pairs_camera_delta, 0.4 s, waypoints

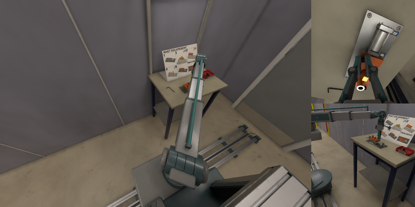R 367 -225 1023, 0 64 77, 75 51 -42, 8. Base. Camera 1558, 0 -64 -77

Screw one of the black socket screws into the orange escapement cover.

position x=+0 y=+0 z=+0 rotation rx=+0.6 ry=+41.8 rz=+51.1 grip=-3 | base forward=+0 left=+0 turn_left=+0.0
